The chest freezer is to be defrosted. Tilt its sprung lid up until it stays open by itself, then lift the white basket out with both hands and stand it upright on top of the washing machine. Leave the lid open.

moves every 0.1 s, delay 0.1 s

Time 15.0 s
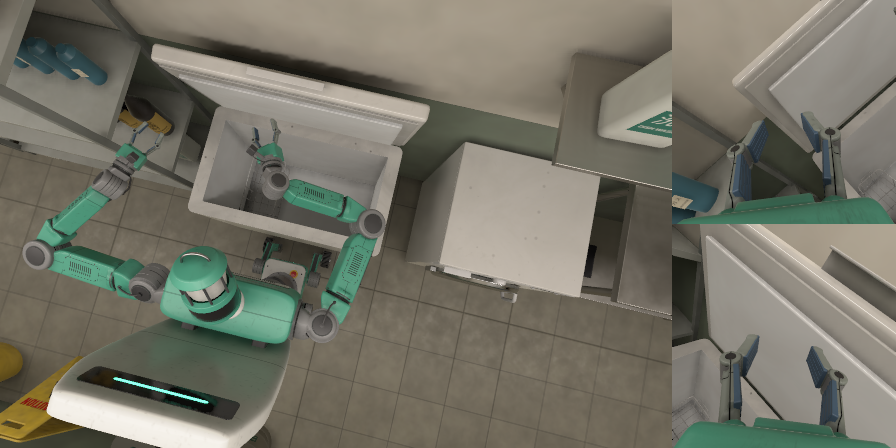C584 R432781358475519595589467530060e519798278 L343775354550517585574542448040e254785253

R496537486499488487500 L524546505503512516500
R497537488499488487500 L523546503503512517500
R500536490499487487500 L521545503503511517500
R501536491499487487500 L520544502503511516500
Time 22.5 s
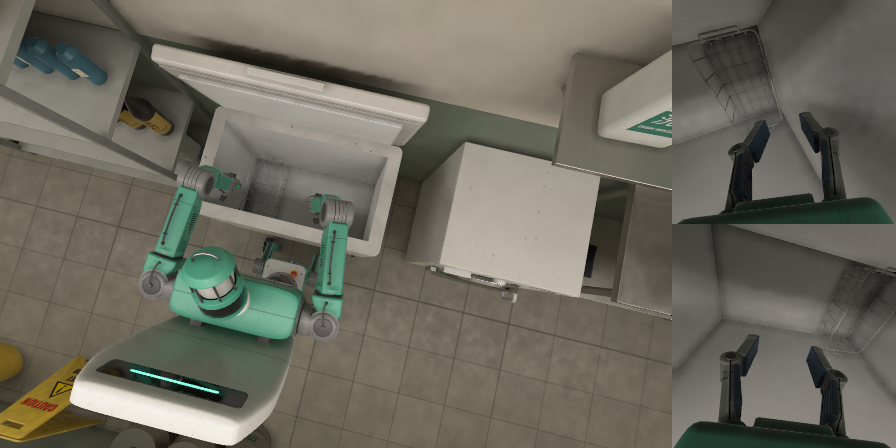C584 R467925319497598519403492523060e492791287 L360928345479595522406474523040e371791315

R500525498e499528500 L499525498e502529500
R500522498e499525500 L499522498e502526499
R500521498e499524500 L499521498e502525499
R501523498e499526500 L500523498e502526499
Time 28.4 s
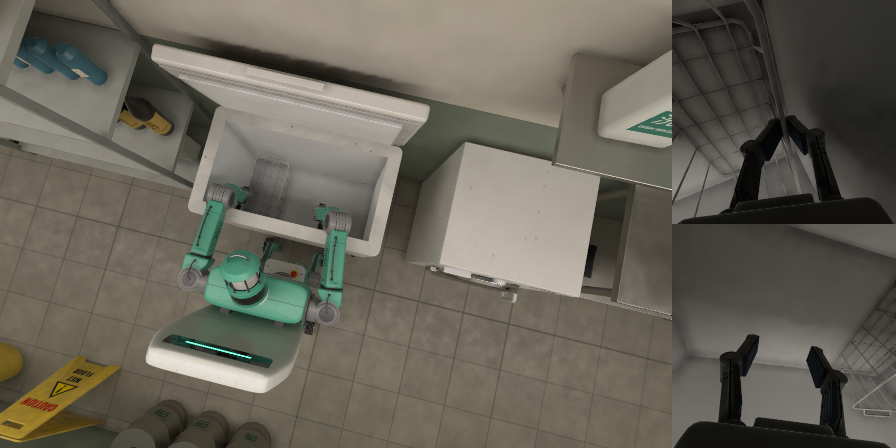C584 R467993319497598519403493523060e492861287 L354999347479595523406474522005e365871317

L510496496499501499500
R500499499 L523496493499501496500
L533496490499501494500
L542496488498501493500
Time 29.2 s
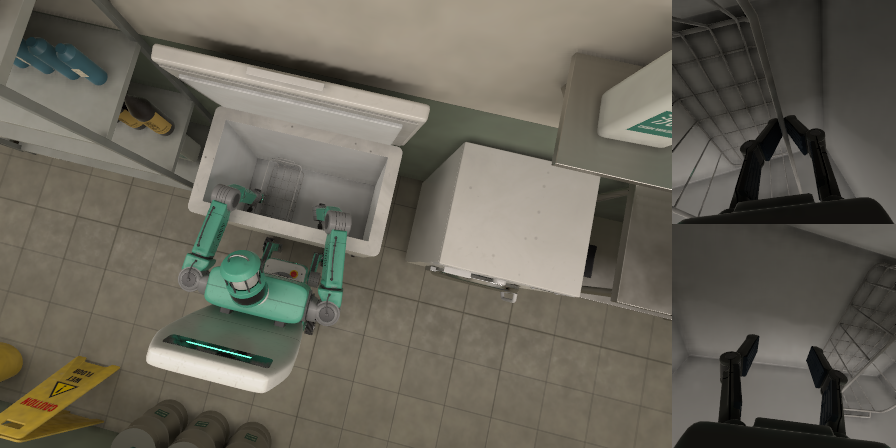C584 R467993319497598519403493523060e492861287 L376999341492598520403487523005e371869315

R500499499 L548497487498501492500e515503494
L547497487498500492500
R500500499 L546498486498500492500e504506498
R500501499 L543497487499500492500e497508501
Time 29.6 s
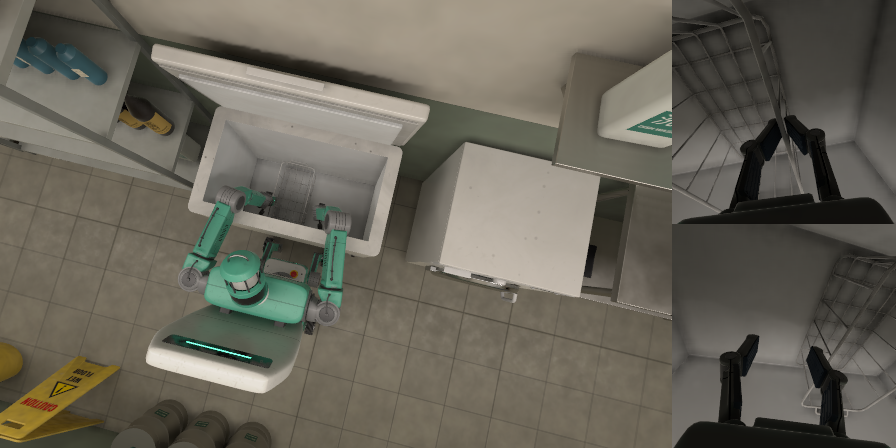C584 R467993319497598519403493523060e492861287 L396999336503598517403499524005e377869313

R500505499 L538497489499500493500e494509502
R500513498 L534497491499500494500e500511500
R500521498 L527498492499500495500e504508498
R500524499 L520497494499501496500e505506498
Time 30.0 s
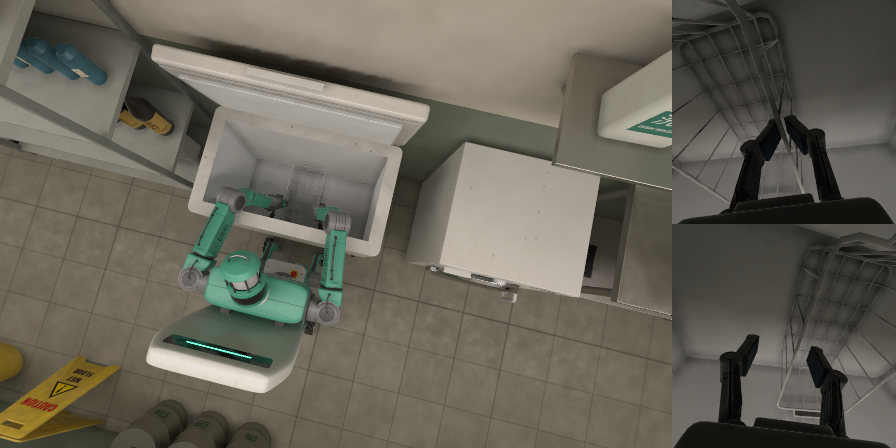C584 R467996319497598519403493523060e492864287 L412999332512598515403508523005e376873313

R500523499 L512497496e505504498
R500516499 L506498497500500498500
R500509499 L502498498
R500503499
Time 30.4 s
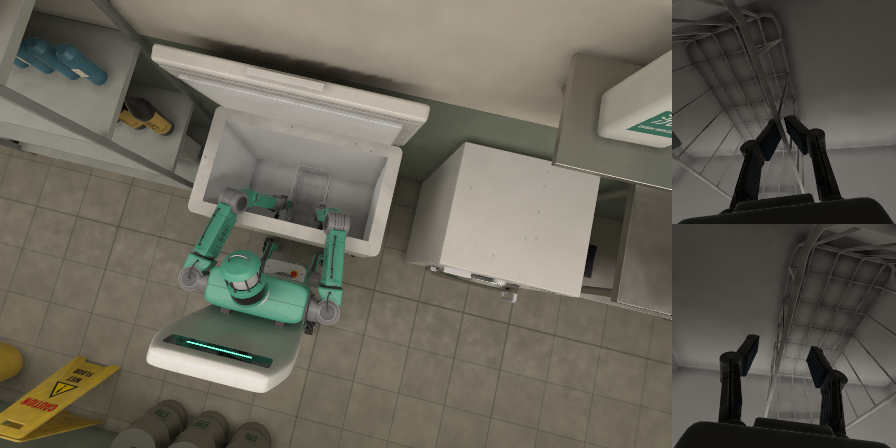C584 R467999319497598519403492523060e491873287 L419999331516598514404512523005e378874312

hold
hold
R500499498500500500460
R500499498500500500460
R500498498500500500460
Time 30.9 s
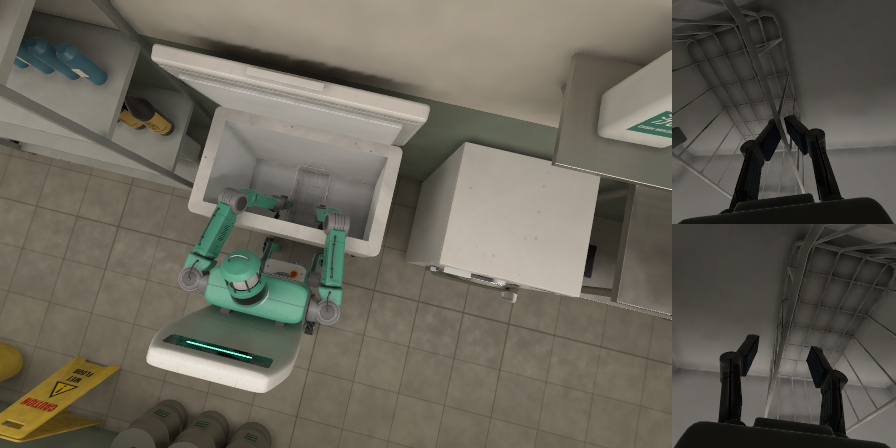C584 R467999319497598519403492523060e491874287 L419999331517598514404513523005e377874312

R500498499501500500460
R500498499501500500460
R500499498500500500500
hold
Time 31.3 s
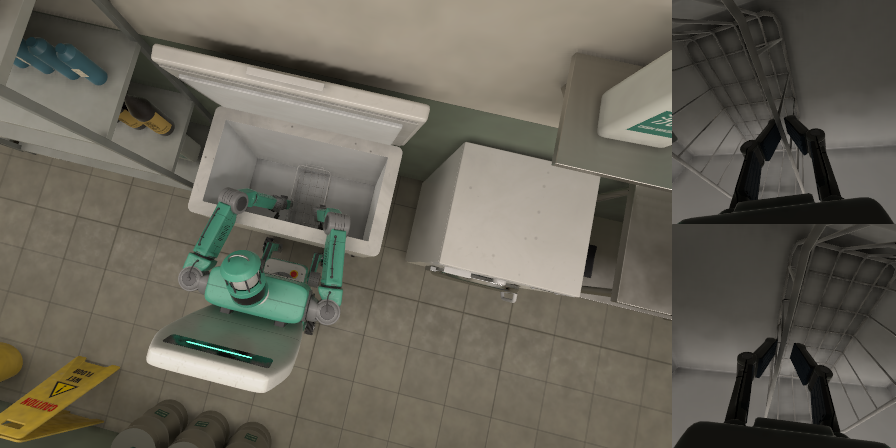C584 R467999319497598519403492523020e491874287 L418999331517598514404513523005e377874312

hold
hold
hold
hold
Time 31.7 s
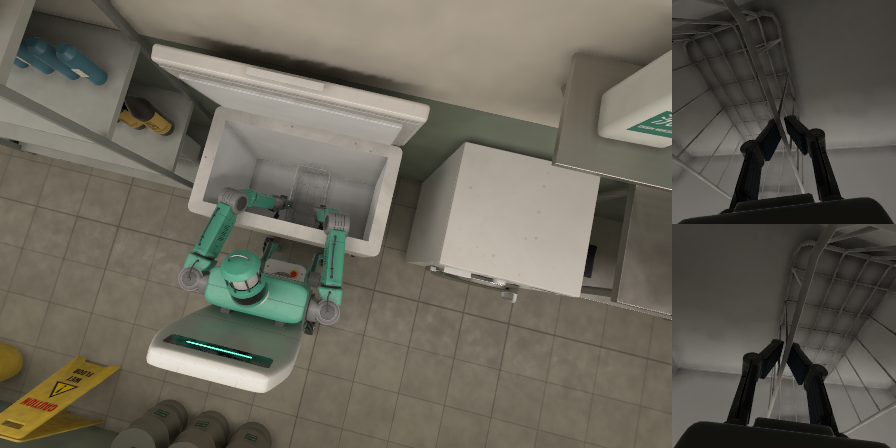C584 R467999319497598519403493523005e491874287 L418999331516598514404512523005e377874312

hold
R498496500 L502496497
R498491500e500496500 L502492497e502495499
R498485500e501489500 L502486498e501490499
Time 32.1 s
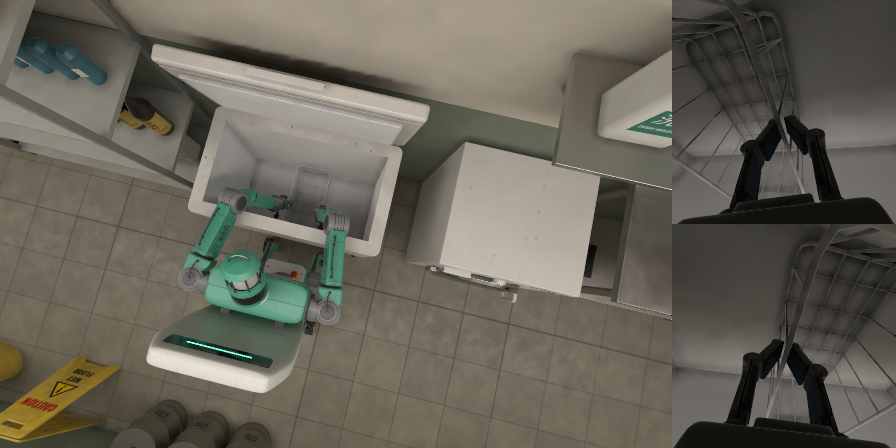C584 R467999319497598519403493522005e491874287 L418999331516598514404512523005e377873312

R498478501e501483500 L502479499e500484500
R498473501e501478500 L502474498e499479500
R498471501e501475500 L502472498e500476500
R498473501e500478500 L502474499e500478500
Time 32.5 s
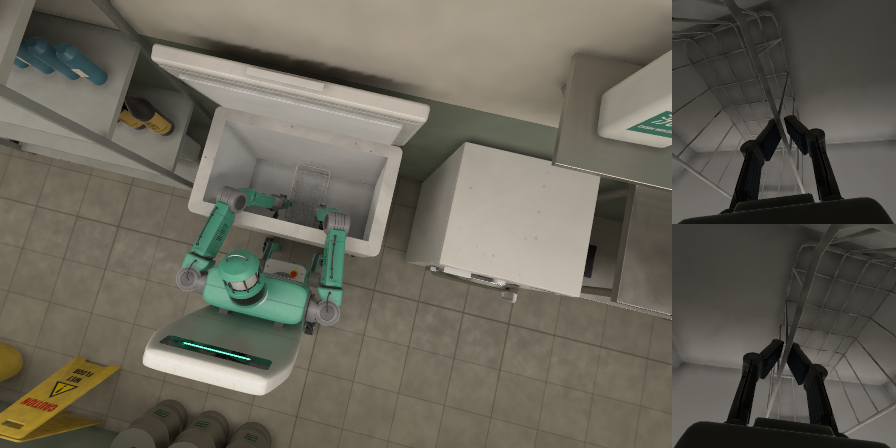C584 R467999319497598518403493522005e491867287 L418998331516598514404512523005e377866312

R498476500e500481500 L502477498e500481500
R498476501e500480500 L502477498e500481500
R498478501e500483500 L502479498e500483500
R498481501e500485500 L502482498e501486499
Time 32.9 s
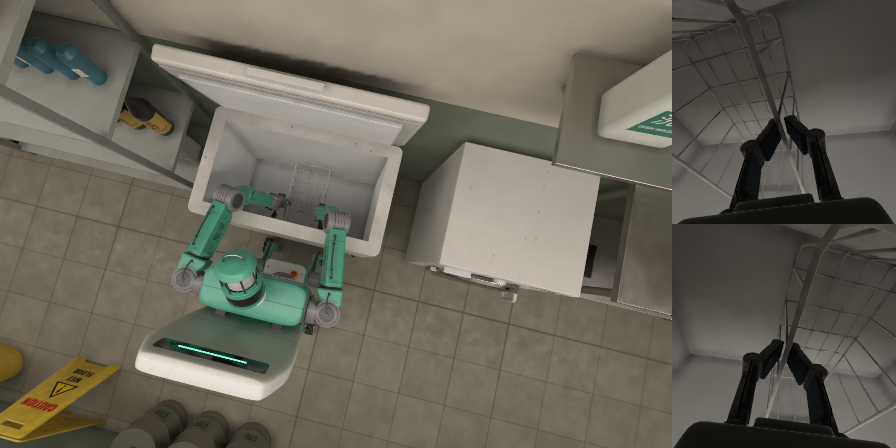C584 R467990319497598518403493522005e491858287 L418988331516598514404512523005e378857312

R498481501e500485500 L502482498e500486499
R498476501e500480500 L502477499e499482500
R498475501e500480500 L502476498e499481500
R498474501e500479500 L502476498e500480500
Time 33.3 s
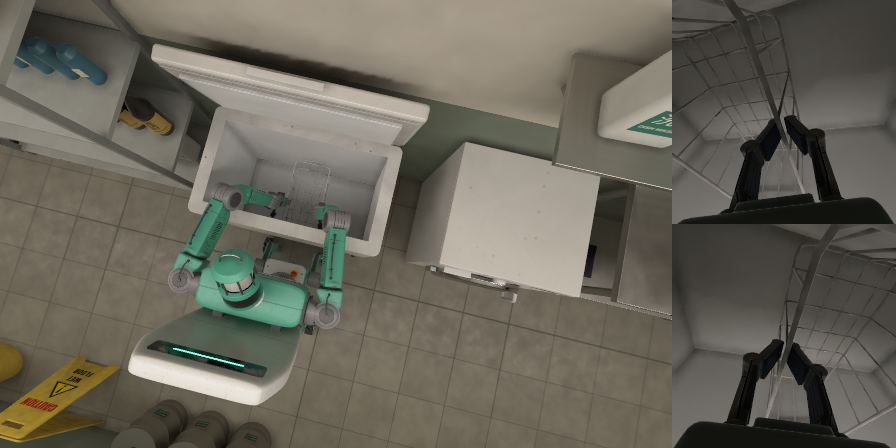C584 R467983319497598518403493522005e491850287 L418981331516598514404512523005e378849312

R498477501e500482500 L502479498e500483500
R498480501e500484500 L502481498e501485499
R498479501e500483500 L501479498e500484500
R498478501e500483500 L502479498e500484500
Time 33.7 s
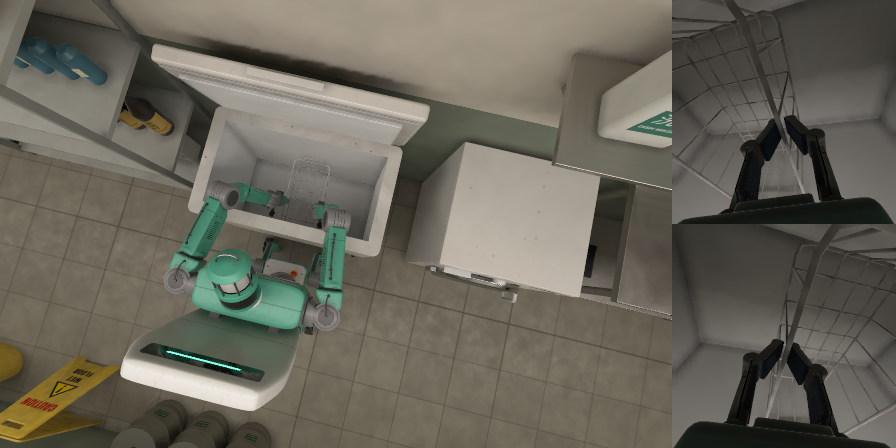C584 R467975319497598518403493522005e491842287 L418973331516598514404512523005e378841312

R498478501e500482500 L502479498e499483499
R498480500e500485499 L502481498e501486499
R498484501e500489499 L502485498e500490500
hold
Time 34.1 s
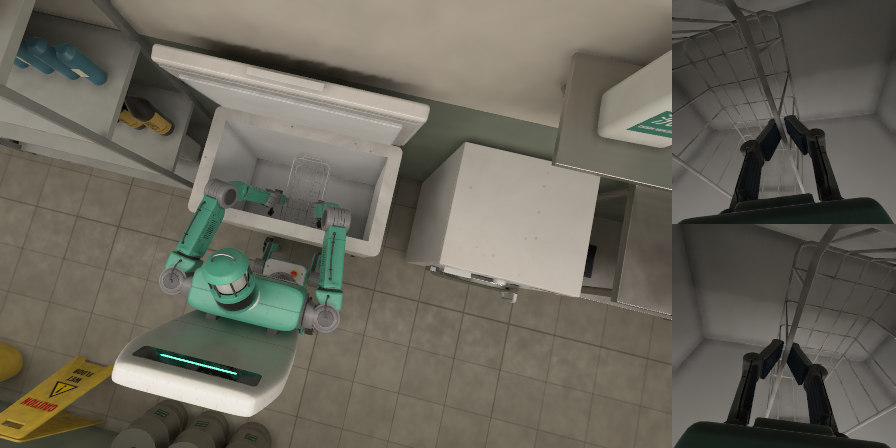C584 R467967319497598518403493522005e491835287 L418965331516598514404512523005e378834312

hold
hold
hold
hold
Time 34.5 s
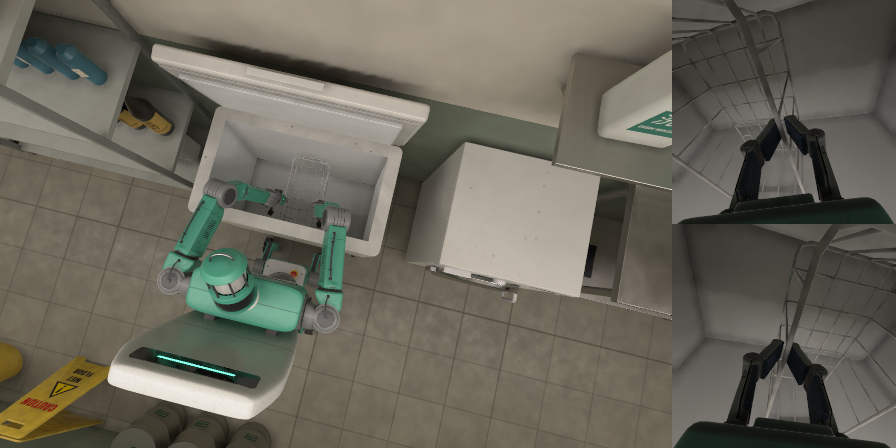C584 R467966319497598518403493522005e491834287 L418964331516598514404512523005e377833312

R498485501 L501487498
R498473500 L501475498
R498457500 L501460498
R498447499 L501451497
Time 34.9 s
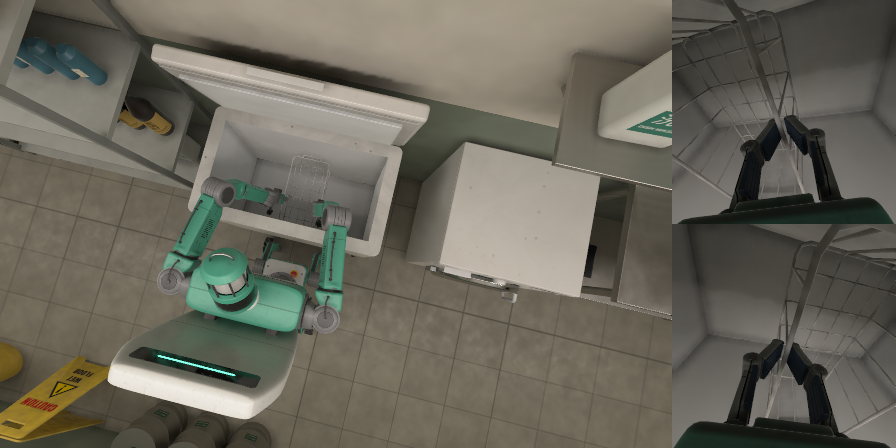C584 R467960319497598518403493522005e491829287 L418958331516598514404512524005e377828313

R499440500 L501445498
R499440499 L500444497
R499440500 L500444497
R499440500 L499444497
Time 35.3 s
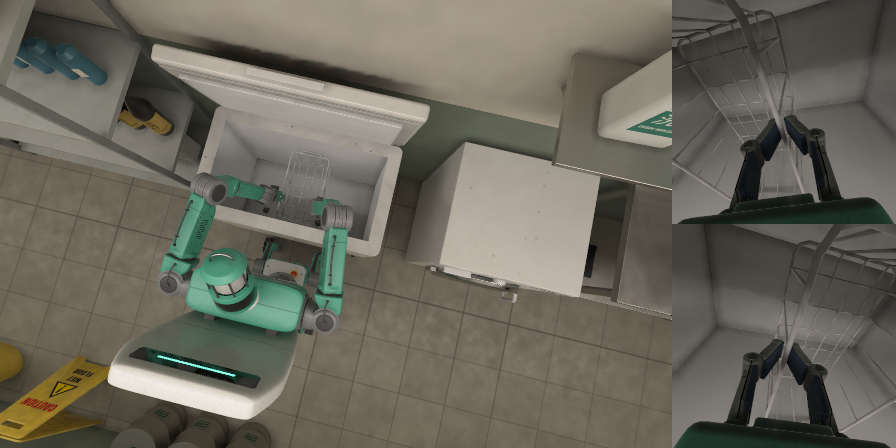C584 R467938318497598518403493522005e492808285 L418937331516598514404513524005e376809312

R499440500 L499443497
R500440500 L499443497
R500440500 L500442498
R501440500 L500442499
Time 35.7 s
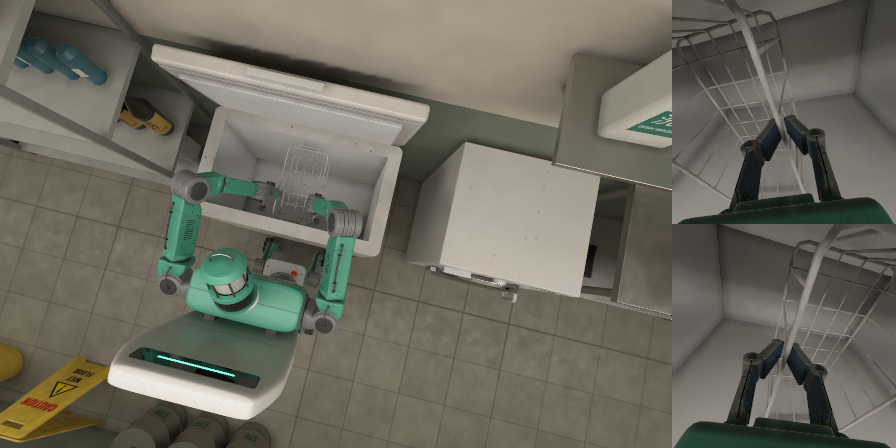C584 R467915318497598518403493522005e499790278 L418914330516598514404513523005e366792310

R500440500 L499442499e468473493
R500440500 L499443499e472474490
R501440500 L499443499e473476489
R501440499 L499443499e474478489
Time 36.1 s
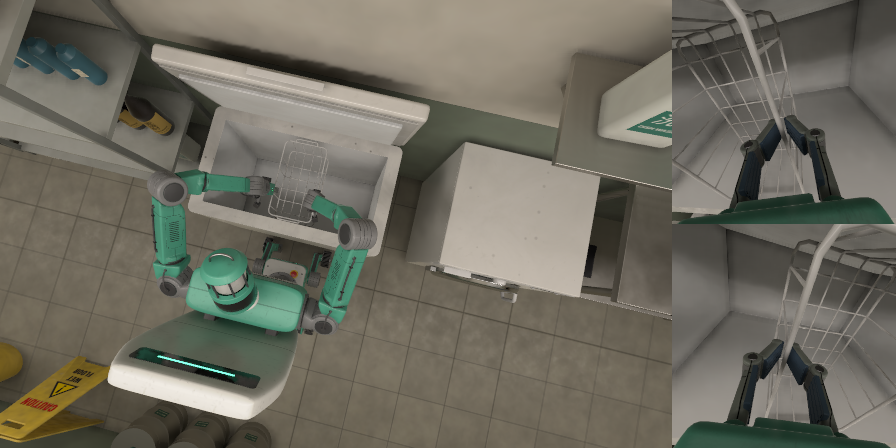C584 R467892318497598518403493522005e509777268 L418891330516598514404513524005e353779306

R501440500 L499442499e475480488
R501440499 L499443499e477482488
R501442498 L498444498e479484488
R501443497 L498445497e482485487
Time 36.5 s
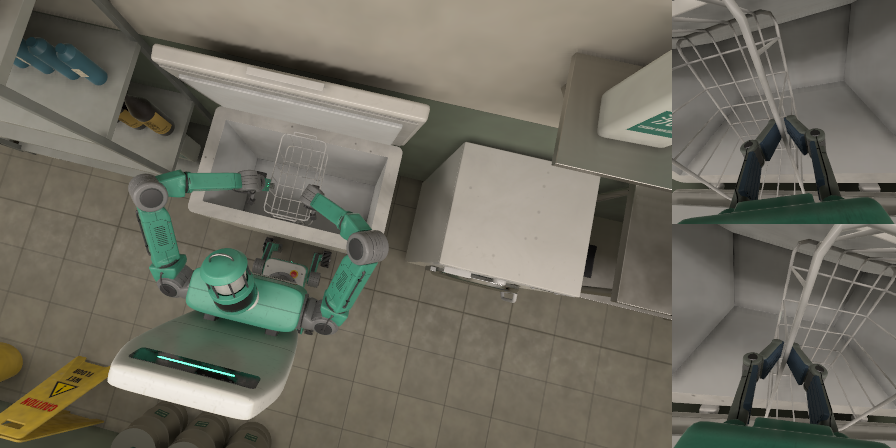C584 R467868317497598518403493522005e516768258 L418868330516598514404513524005e342770300

R500445495 L497448494e484485486
R500446491 L496450491e485486485
R498448486 L495451486e486485484
R497451481 L494452482e486485482
